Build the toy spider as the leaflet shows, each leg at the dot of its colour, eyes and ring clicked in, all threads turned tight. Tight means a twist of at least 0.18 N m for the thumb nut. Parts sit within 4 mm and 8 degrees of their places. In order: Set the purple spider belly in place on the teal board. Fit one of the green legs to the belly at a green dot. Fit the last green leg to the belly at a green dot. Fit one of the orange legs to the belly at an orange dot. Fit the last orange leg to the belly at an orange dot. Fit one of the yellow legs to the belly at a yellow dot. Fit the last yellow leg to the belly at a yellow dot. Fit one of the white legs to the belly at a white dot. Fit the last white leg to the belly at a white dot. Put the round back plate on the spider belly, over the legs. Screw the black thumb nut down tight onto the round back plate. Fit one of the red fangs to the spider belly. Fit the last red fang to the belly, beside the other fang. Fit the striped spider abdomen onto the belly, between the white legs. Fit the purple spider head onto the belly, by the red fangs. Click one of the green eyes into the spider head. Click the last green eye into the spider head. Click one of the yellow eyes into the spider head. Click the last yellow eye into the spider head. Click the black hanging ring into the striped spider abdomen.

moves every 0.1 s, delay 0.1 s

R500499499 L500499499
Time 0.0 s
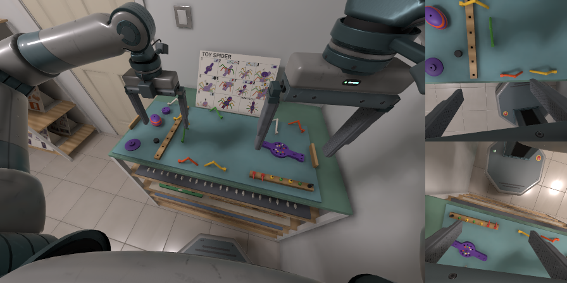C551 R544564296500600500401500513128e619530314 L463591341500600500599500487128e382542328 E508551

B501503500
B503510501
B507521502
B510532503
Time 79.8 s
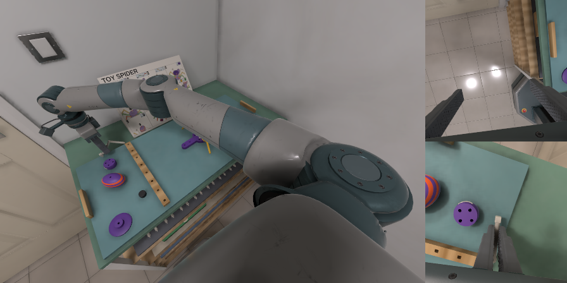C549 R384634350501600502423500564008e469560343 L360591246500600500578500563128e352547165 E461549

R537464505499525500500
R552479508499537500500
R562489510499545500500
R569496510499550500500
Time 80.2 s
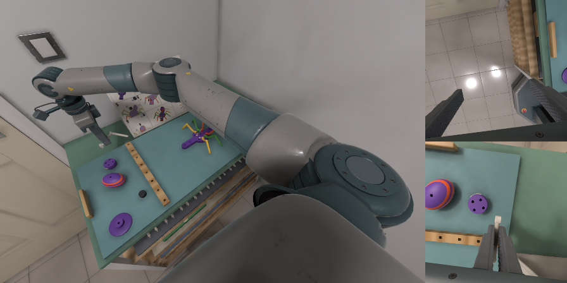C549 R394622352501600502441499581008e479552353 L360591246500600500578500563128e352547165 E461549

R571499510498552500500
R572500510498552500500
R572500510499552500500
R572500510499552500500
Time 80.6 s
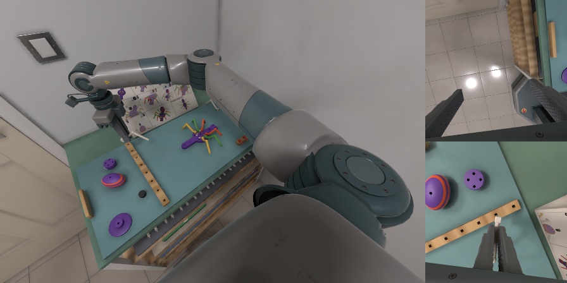C549 R416621355501600501496499600008e500552367 L360591246500600500578500563128e351547165 E461549

R572500510499553500500
R572501510499553500500
R572501510499553499500e568499514
R572500511499552499500
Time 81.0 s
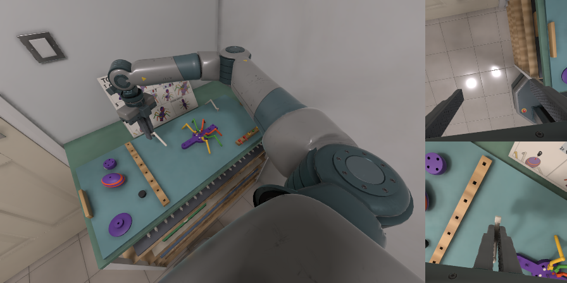C549 R439621359500600500553500585008e523553375 L360591246500600500578500563128e351547165 E461549

R572500511499552499500
R572500511500552499500
R570502510500551499500
R563508509500546500500
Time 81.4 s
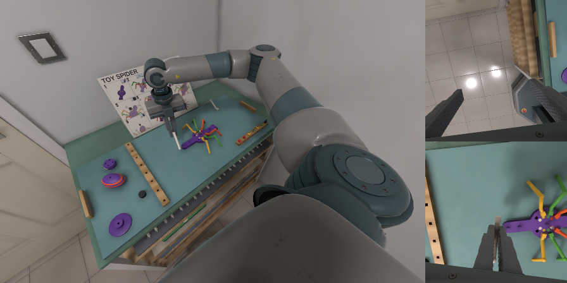C549 R463621363500600500592500539008e547553378 L360591246500600500578500563128e351548165 E461549

R554517508500540500500
R541527506500530500500
R528534504500520499500e524515495
R516532502500511499500e511513497
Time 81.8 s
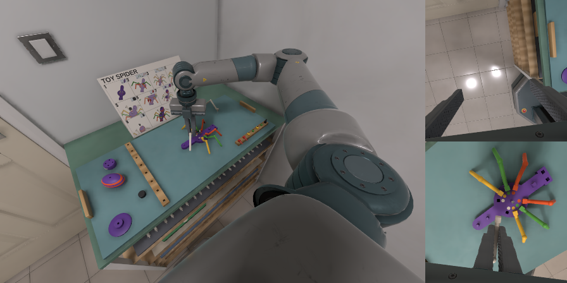C549 R481626366499600500600501492008e566555376 L360591246500600500578500563128e351548165 E461549

R507524500e504509499
R503513500e500504500
Re499503500
hold
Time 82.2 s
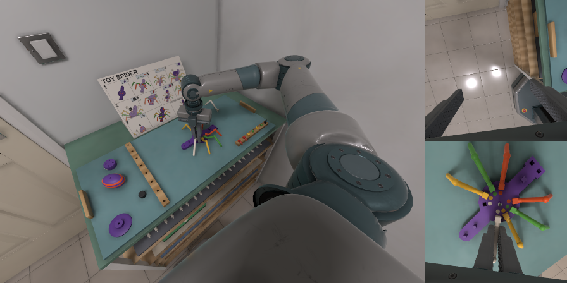C549 R485635366500600500598500482008e569559375 L360591246500600500578500563128e351548165 E461549

hold
hold
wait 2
R500499499
R499499499
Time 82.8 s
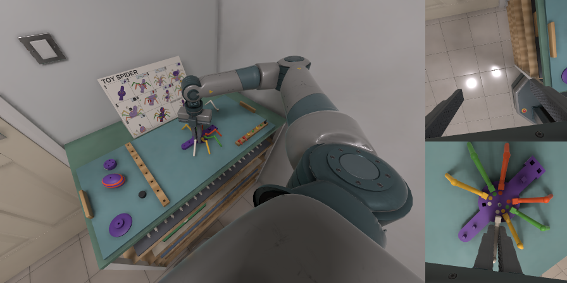C549 R485636366500600500598500482008e569560375 L360592246500600500578500563128e351548165 E461549

hold
hold
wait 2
R501501499
R500504499
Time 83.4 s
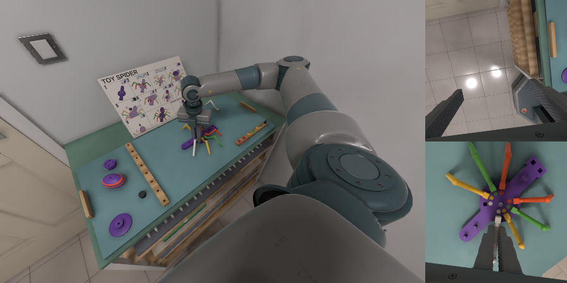C549 R485636366500600500598500482008e569560375 L360592246500600500578500563128e351548165 E461549

R500506499499500501500
R500507499
R501506499
R501506499
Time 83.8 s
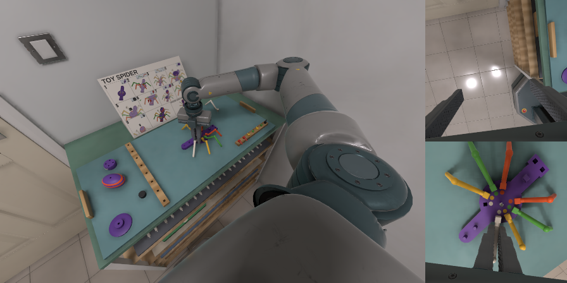C549 R484638366500600499598500482008e569561375 L360592246500600500578500563128e351548165 E461549

R501506499
R501505499
hold
R501499499
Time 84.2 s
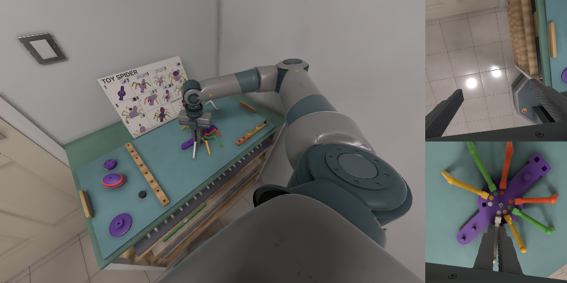C549 R484640366499600499598500482008e569562375 L360592246500600500578500563128e351548165 E461549

hold
hold
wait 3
R501499500500500500510
R501499500500500500508
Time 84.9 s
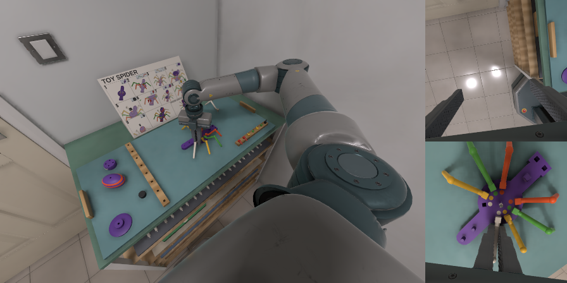C549 R484640366499600499598501482008e569562375 L360592246500600500578500563128e351548165 E461549

hold
hold
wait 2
R501488499
R501477500
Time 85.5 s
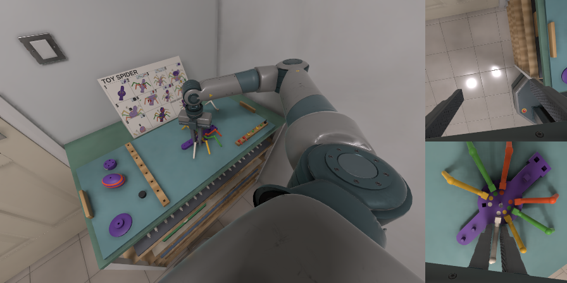C549 R485640366499600499598500482016e569562375 L360592246500600500578500563128e351548165 E461549

R501464501500499500500
R503460504500498499500
R505467515501493500500
R510479529501487500511
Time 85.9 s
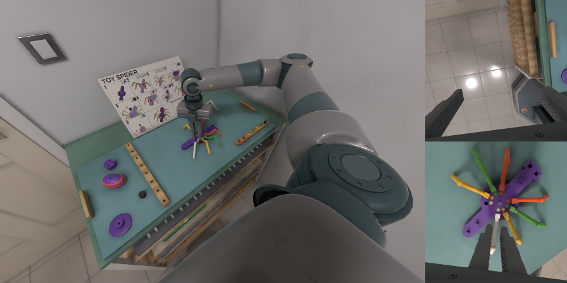C549 R485629367500600499599500484016e570558375 L360592246500600500578500563128e351548165 E461549

R515490547501480500500
R519496560501475500500
R521498569501472500500e509496498
R523499571501470500500e507496498
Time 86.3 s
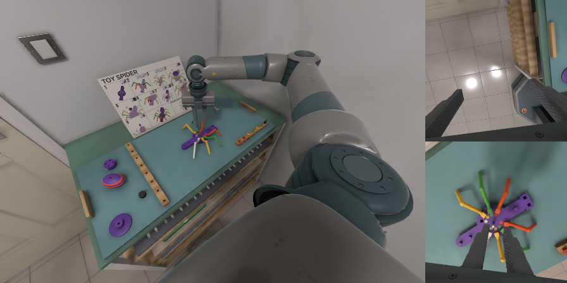C549 R489625383500600500600500507027e574555374 L360592246500600500578500563128e351548165 E461549

R523499573502469500500
R523499573502469500500
R523500573502469500500
R523500572502469500500
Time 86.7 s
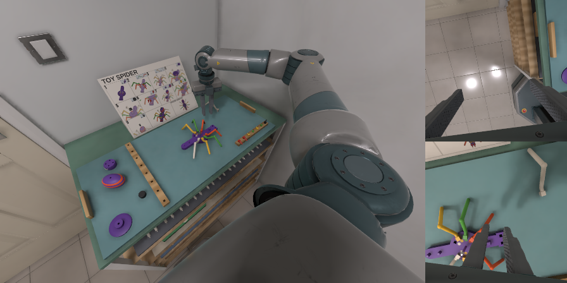C549 R496625407499600500591501541027e576554374 L360591246500600500578500563128e351548165 E461549

R521500568502471501500
R519500561502474501500
R515500548502479501500
R511500534502485500500
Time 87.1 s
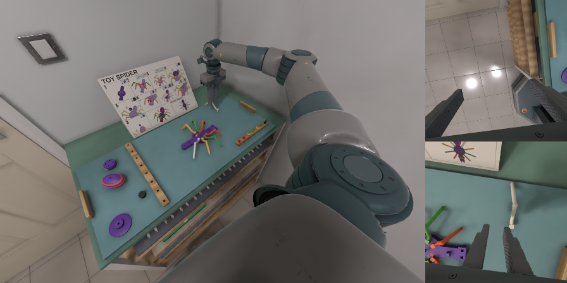C549 R503625429498600500573501568027e571555375 L360591246500600500578500563128e351548165 E461549

R507501520502491500500
R503501509
R502501503
hold
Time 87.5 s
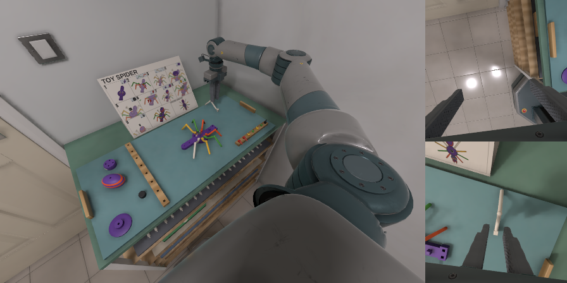C549 R505626436498600501565501576027e568555375 L360591246500600500578500563128e351548165 E461549

hold
hold
R501509499
R502519499
R502528499
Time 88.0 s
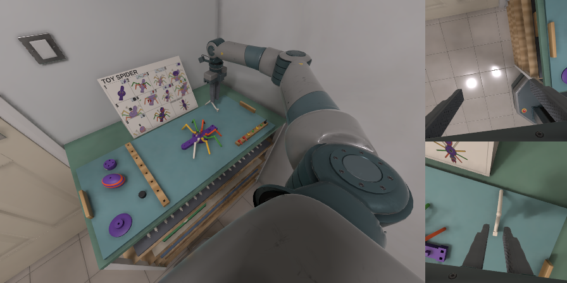C549 R505627436498600501565500576027e568556375 L360591246500600500578500563128e351548165 E461549

R502530500
R501526500
R501522499
R500514499501500500500
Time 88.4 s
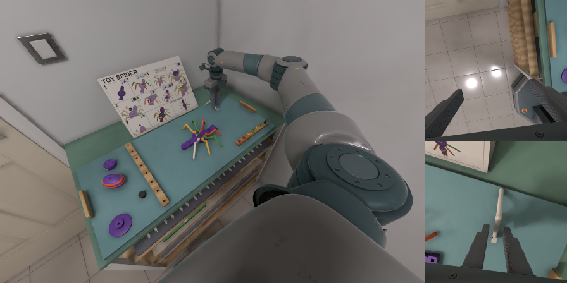C549 R506637436498600501565500576027e567560375 L360591246500600500578500563128e351548165 E461549

R500509499
R500504499
hold
hold
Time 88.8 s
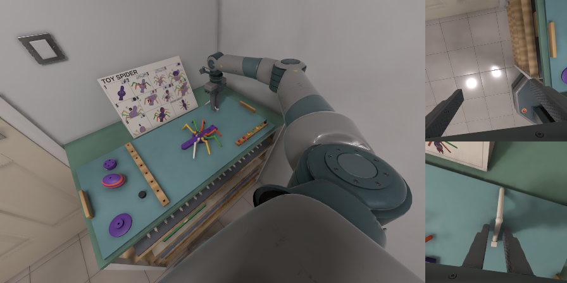C549 R506641436498600502565500576027e567562375 L360591246500600500578500563128e351548165 E461549

R501499499500500500473
hold
hold
hold
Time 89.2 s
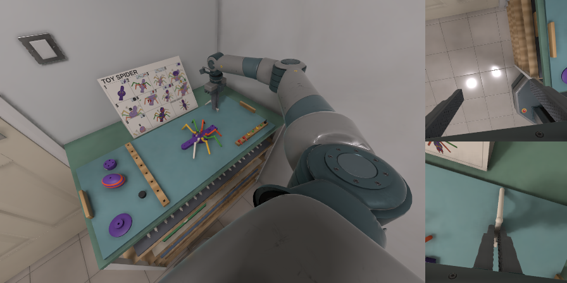C549 R506641436498600502565500576008e567562375 L360591246500600500578500563128e351548165 E461549

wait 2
R500490499
R500479499
R498463496500498500500e500483501
R497453491500497500500e502479501
R491455480500493500500e505479500
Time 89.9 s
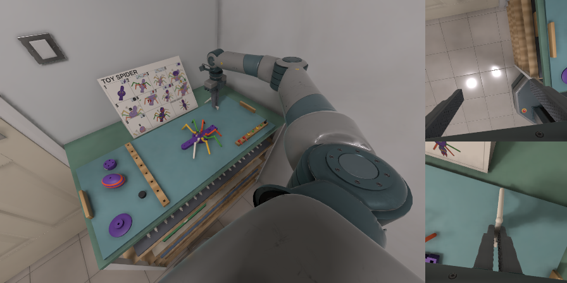C549 R505635436498600502565500576008e568560375 L360591246500600500578500563128e351548165 E461549

R484464469499488500500
R476478456499482499500
R471489447499479499500
R468496440499477499500
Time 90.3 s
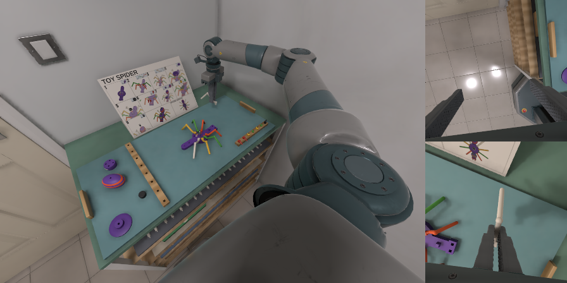C549 R501623428498600502556499583008e570554375 L360592246500600500578500563128e351548165 E461549

R467498438499476500500
R467499437498475500500
R467499437498475499500
R466500438499476499500e479498505
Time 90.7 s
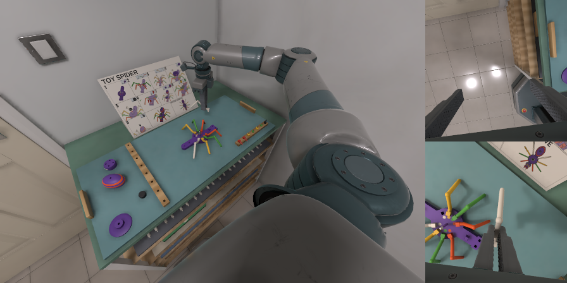C549 R490622408499600502531499595008e570554375 L360592246500600500578500563128e351548165 E461549

R467502439499476499500
R471508445499479499500
R475516453499482500500
R482527465499486500500
